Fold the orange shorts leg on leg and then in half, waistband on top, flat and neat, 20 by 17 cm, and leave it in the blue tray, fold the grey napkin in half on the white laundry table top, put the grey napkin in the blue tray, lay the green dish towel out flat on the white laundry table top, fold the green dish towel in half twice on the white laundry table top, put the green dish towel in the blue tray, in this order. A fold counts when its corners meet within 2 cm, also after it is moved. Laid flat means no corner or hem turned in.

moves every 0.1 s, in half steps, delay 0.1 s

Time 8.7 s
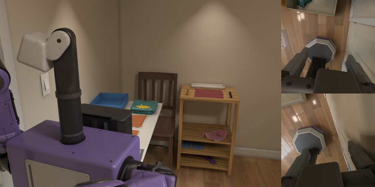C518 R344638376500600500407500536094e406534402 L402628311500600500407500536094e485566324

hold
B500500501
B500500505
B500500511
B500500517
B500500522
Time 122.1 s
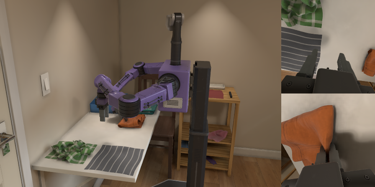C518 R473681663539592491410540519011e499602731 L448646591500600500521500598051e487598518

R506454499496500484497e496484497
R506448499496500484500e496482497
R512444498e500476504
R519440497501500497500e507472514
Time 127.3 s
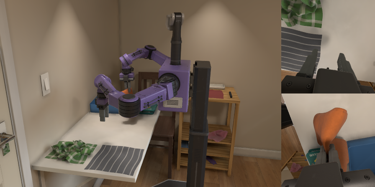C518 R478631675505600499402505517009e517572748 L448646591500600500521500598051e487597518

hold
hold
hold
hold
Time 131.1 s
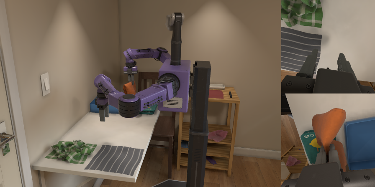C518 R484626704505600498401505514009e542579762 L448646591500600500521500598051e487597518

R514504587
R514504587500498500500
R512508584
R504516563502498499500
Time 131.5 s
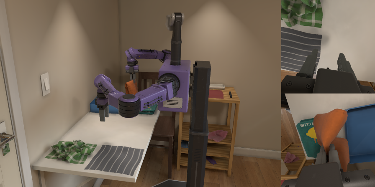C518 R486627719505600498401505513009e553584765 L448646591500600500521500598051e487597518

R492524540501498497500
R483532520500500496500
R479534511499500494500
R467530511499500489500
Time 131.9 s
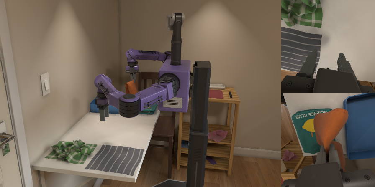C518 R486630728506600498401507512009e557586765 L448646592500600500521500598051e487597518

R455522513498500488500e442492492
R444516514497500486500e428490488
R440514511496500484500e424488484
R440512511496500484500e424488481
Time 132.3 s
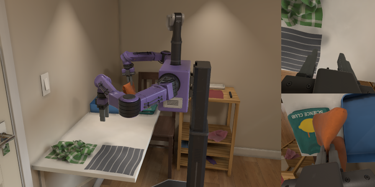C518 R479635730514599497402514512009e549585764 L448646592500600500521500598051e487598518

R440514511498500483500e423492477
R443520512497500486500e426496476
R445526511497500486500e430502474
R447532512497500486500e433506472
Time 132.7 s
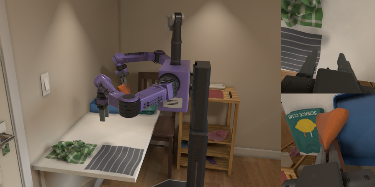C518 R470637732523597495403523512009e536584761 L448646592500600500521500598051e487597518

R449534511497498486500e430504467
R448534509497500486500e430506462
R448532509498500488500e431510459
R451536510e443518465
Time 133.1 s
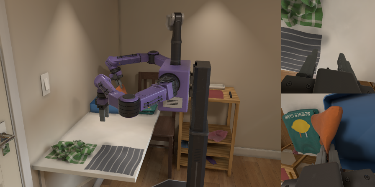C518 R460643734533594493406533511009e524584755 L448646592500600500521500598051e487597518

R454540511e455524470
R457542509501500502500
R457544509502500504500
R457544509501500506500
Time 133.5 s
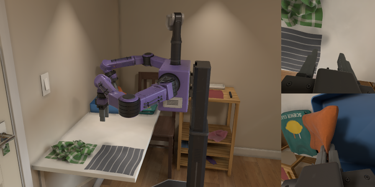C518 R452650736536593492408537511009e515588749 L448646591500600500521500598051e487597518

R457542509502500508500
R460540510503500510500
R463538508503500514500
R465536507504500516500
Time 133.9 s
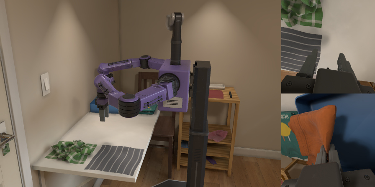C518 R444657737533594493407534511009e509592745 L448646591500600500521500598051e487597518

R467536506503500519500
R467534506505500518500
R467534506505500518500
R469532505504498516500
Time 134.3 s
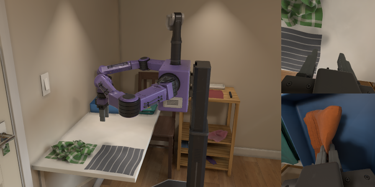C518 R439663739524597494404524512009e508595744 L448646591500600500521500598051e487597518

R471528504504498516500
R473526505504500516500e500516500
R473524505504500516500e503518501
R473524505503500514500
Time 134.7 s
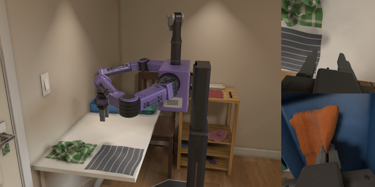C518 R433669739515599497402515512009e507597743 L448646591500600500521500598051e487597518

R475524504502500512500
R481516503501500511500
hold
hold
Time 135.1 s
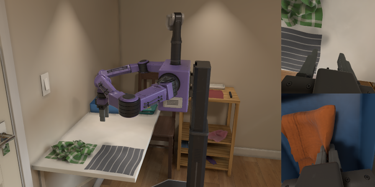C518 R429673740508600498401508512009e507600742 L448646591500600500521500598051e487597518

hold
hold
hold
R496504502501500502495
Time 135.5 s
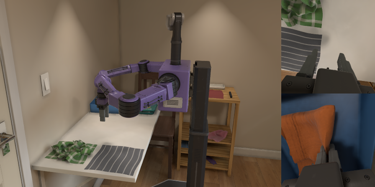C518 R429673740507600498401507512009e507600742 L448646591500600500521500598051e487597518

R494508501500500504500
R494512501502500508500
R493512499502500508500
R492512502502500508500
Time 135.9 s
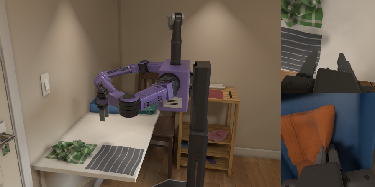C518 R428674740504600499401504512009e507600742 L448646591500600500521500598051e487597518

R492512502502500508510
R494508501501500511500
R496502500502500512497
R496498500503500514500
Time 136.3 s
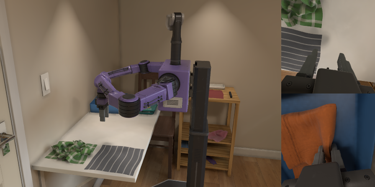C518 R427676741499600500401499512016e508601743 L448646591500600500521500598051e487597518

R496496502503500514510
R496496500503500514500
R496498500502500512506
R493498499502500512500
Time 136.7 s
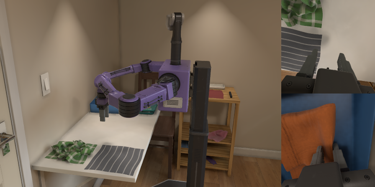C518 R426676741491600502401491512027e512600747 L448646591500600500521500598051e487597518

R490500503502500512500
R488502502503500514500
R488502502503500514503
R488502502503500514500
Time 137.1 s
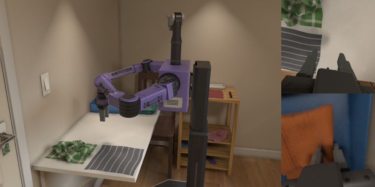C518 R424676741483599503402483512030e514600749 L448646591500600500521500598051e487597518

R488502502502500512500
R489506501502500508500
R492510502
R494514501501500502500
